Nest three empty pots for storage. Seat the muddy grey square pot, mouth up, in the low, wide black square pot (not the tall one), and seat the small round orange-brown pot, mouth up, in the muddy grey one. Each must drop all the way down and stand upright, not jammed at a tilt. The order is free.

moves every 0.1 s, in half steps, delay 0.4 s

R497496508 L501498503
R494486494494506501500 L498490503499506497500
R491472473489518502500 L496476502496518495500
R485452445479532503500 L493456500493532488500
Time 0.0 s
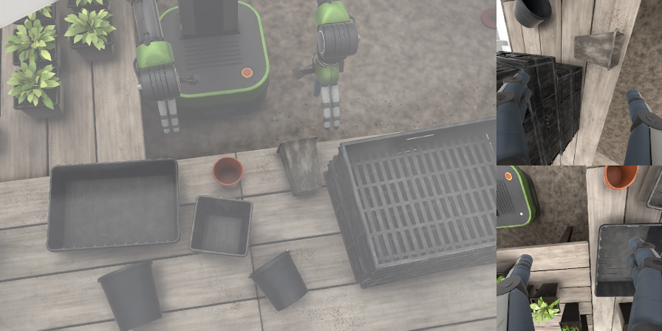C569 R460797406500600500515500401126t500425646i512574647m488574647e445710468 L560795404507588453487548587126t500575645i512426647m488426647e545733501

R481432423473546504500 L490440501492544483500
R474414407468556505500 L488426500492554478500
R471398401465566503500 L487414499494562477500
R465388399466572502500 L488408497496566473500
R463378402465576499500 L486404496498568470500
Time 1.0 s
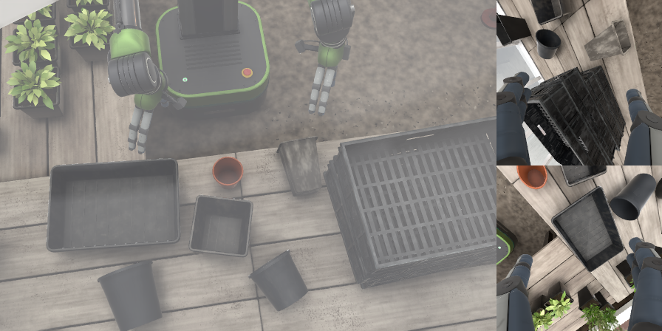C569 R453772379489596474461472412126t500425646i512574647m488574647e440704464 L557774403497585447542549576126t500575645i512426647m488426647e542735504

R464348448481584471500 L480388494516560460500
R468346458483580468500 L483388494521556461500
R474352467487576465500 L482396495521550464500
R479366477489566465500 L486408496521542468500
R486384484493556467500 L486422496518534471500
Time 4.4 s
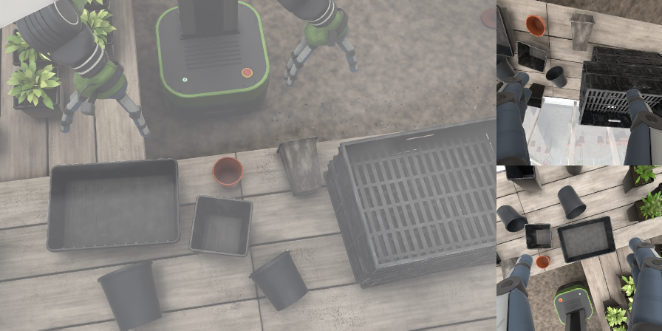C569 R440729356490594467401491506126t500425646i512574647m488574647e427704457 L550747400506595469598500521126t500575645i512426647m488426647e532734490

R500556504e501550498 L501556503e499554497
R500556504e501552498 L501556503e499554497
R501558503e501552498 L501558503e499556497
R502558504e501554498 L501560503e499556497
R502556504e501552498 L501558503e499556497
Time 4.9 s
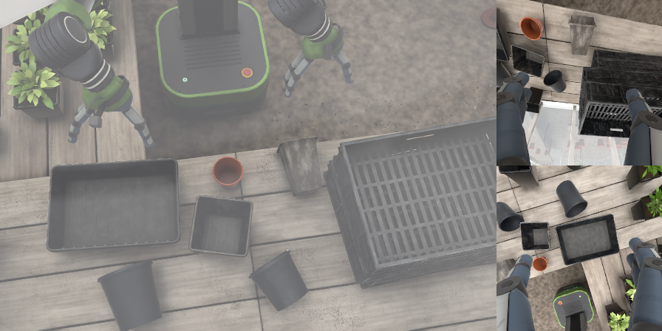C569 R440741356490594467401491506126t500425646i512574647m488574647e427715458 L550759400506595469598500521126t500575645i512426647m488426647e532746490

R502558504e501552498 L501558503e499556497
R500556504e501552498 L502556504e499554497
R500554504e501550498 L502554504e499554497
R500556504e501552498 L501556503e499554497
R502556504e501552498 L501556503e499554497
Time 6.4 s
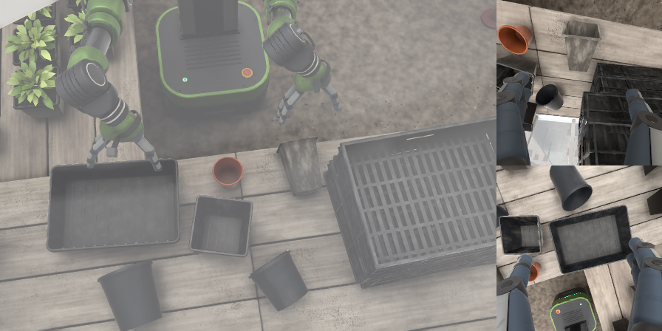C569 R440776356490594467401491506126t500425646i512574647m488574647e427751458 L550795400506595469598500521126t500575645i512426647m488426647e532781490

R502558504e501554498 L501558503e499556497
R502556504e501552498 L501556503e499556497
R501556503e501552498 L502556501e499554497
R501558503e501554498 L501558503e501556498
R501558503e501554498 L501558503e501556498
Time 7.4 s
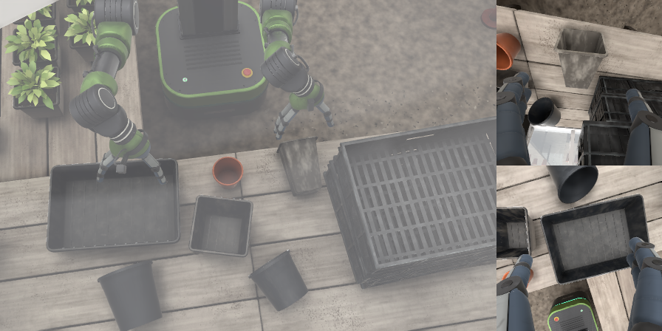C569 R440800356490594467401491506126t500425646i512574647m488574647e427774458 L550818400506595469598500521126t500575645i512426647m488426647e532805490

R501536503e501538498 L501536503e500542496
R501526503e501526498 L501528503e500530496
R501518503 L502518501
hold
hold
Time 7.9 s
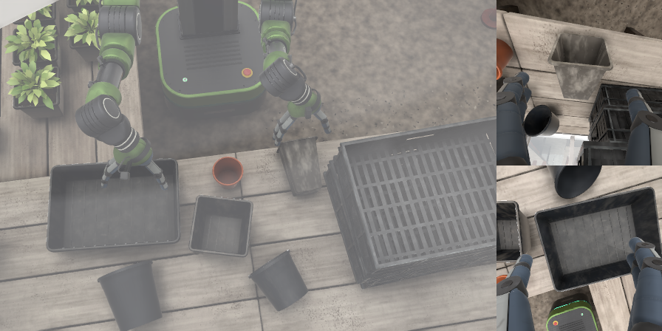C569 R440810356490594467401491506126t500425646i512574647m488574647e427786457 L550829400506595469598500521126t500575645i512426647m488426647e532816490

L501502503
hold
hold
hold
L504516491513500501500
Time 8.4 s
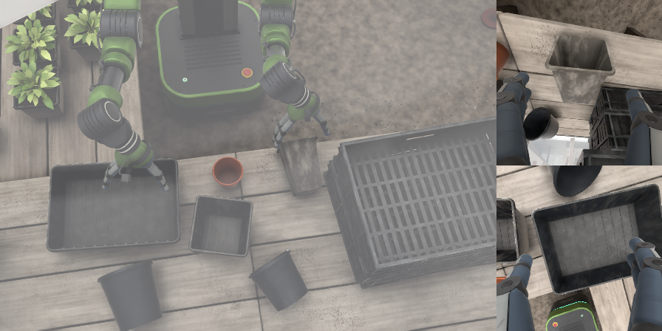C569 R440813356490594467401491506126t500425646i512574647m488574647e427789457 L550832400506595469598500521126t500575645i512426647m488426647e532820490

L506532480526500505500
L506554480530500505500
L503568488526500505500
L501570498
L501562503
L501540503
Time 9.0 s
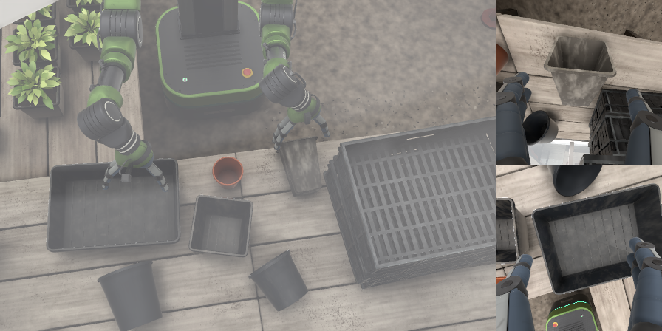C569 R440813356490594467401491506126t500425646i512574647m488574647e427790457 L550834399506596474598500521126t500575645i512426647m488426647e533818488

R501498506 L501522503
hold
hold
hold
hold
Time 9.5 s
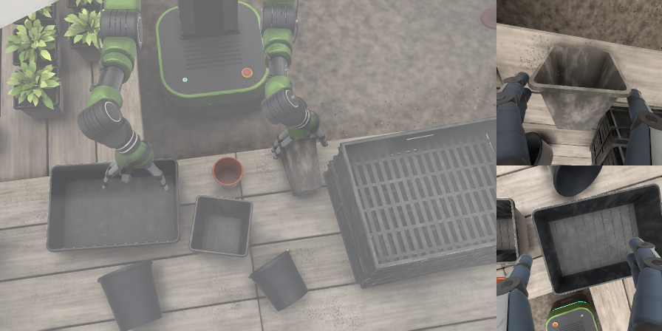C569 R440813356490594467401491506126t500425646i512574647m488574647e427790457 L551847397504599485598499521126t500575645i512426647m488426647e534815486

Lt500491500i500509500m500509500
Lt500488500i500512500m500512500
Lt500489500i500511500m500511500
Lt500489500i500511500m500511500
Lt500489500i500511500m500511500
Lt500489500i500511500m500511500
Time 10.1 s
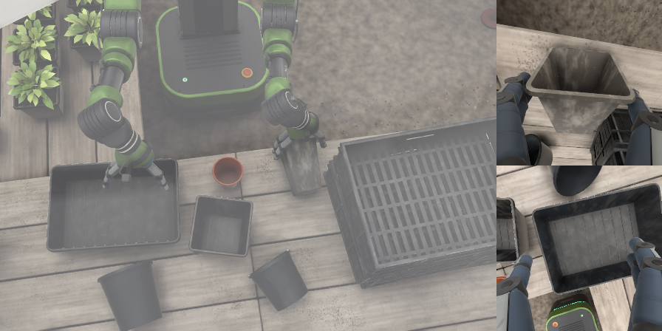C569 R440814357490594467401491506126t500425646i512574647m488574647e427790457 L551848397504599485598499521121t500570646i512432647m488432647e533815486

Lt500500501i500499500m500499500
Lt500497501i500501501m500499501
Lt500493501i500504501m500502501
Li500506501
L500488504499500502500t500491500i500509501m500506500
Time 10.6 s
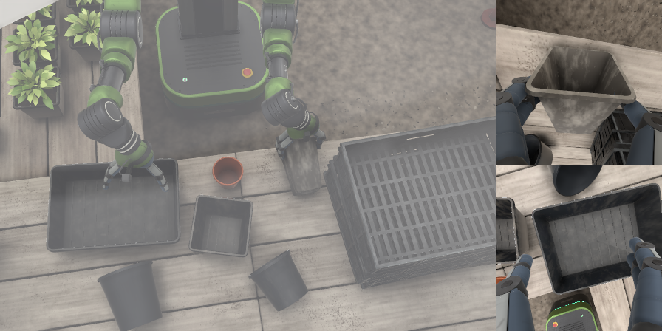C569 R440814357490594467401491506126t500425646i512574647m488574647e427790457 L551848397504599485598499521096t500558646i512444647m488446647e533815486

L498470511496500502500i500509501
L494452517486498507500i500509501m500506500
L490442522470496514500
L482434524450492525500t500492501i500507501
L469428525436488537500
L454426523428482549500
L440428519430478560500
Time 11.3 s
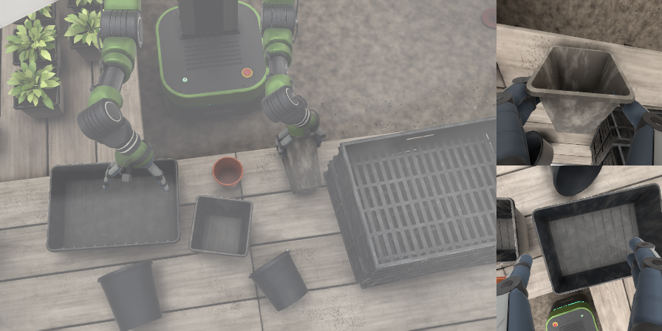C569 R440814356490594467401491506126t500425646i512574647m488574647e427790457 L550845398503599483598501521092t500555646i512445647m488448647e534816486

L430436512438474570500
L422444507447472575500
L417452499455470581500
L414458492465468584500
L414460482472466587500
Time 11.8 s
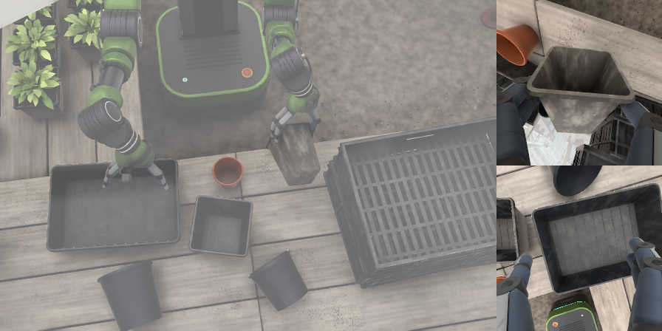C569 R440813357490594467401491506126t500425646i512574647m488574647e427790457 L543831401484582445591534523091t500555646i512446647m488448647e536830498

L416462472480466590500
L420464462486464591500
L423466453494464591500
L427470443501464591500
L432470435505464591500
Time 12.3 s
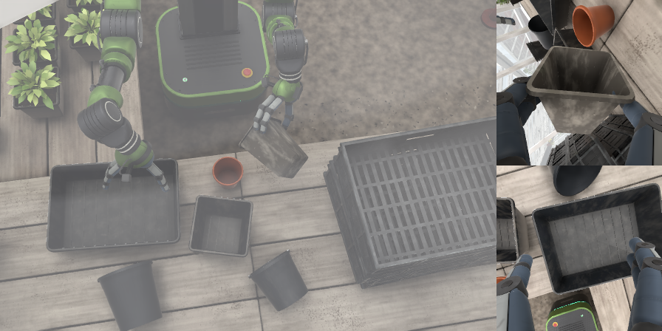C569 R440814357490594467401491506126t500425646i512574647m488574647e427790457 L526820399464545418555581521091t500555646i512446647m488448647e536838507

L437472428511464590500
L442474424514464590500
L444474421518464590500
L445474419519464588500
L449476417522466591500
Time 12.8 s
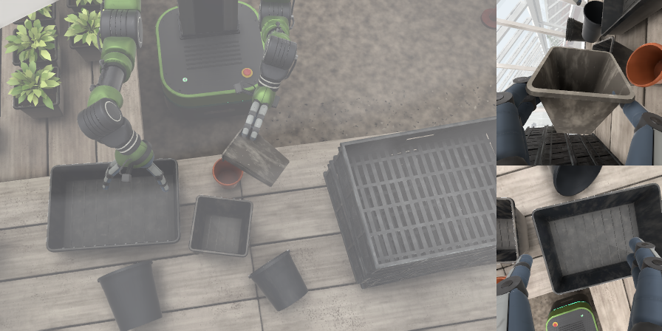C569 R440814357490594467401491506126t500425646i512574647m488574647e427790457 L511813389467518407492597522091t500555646i512446647m488448647e533837506

L454478413523468589500
L463480410526472588500
L473482406529474588500
L482486410530476583500
L493490419526480574500
